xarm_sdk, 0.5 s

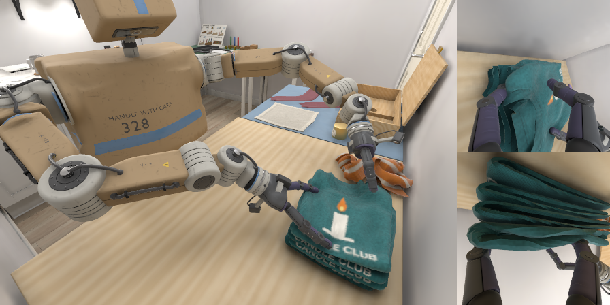R 589 131 80, 70 54 -47, -61 79 0, 126, tips 0 -75 146, 0 74 146. L 649 271 100, 58 -64 -50, -6 -65 76, 47, tips 0 31 146, 0 -32 147. Base. Camera 688 -228 468, -61 55 -57, 68 74 -1
right.set_servo_cartesian([589.1, 131.3, 79.7, 179.4, 61.9, -142.7])
right.set_gripper_position(850)
right.move_thumb(0.0, -74.8, 145.6)
right.move_index(0.0, 74.0, 146.5)
left.set_servo_cartesian([649.5, 271.2, 100.2, 123.7, -24.6, 26.9])
left.set_gripper_position(315)
left.move_thumb(0.0, 31.4, 146.2)
left.move_index(0.0, -31.9, 146.6)
base.move(0.0, 0.0, 0.0)

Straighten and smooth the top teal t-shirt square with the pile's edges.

right.set_servo_cartesian([589.6, 131.0, 78.2, 180.3, 61.8, -142.0])
right.move_thumb(0.0, -74.7, 145.7)
right.move_index(0.0, 72.9, 146.7)
left.set_servo_cartesian([643.5, 269.5, 99.5, 123.7, -24.5, 26.9])
left.set_gripper_position(323)
left.move_thumb(0.0, 31.7, 146.6)
left.move_index(0.0, -33.5, 147.2)
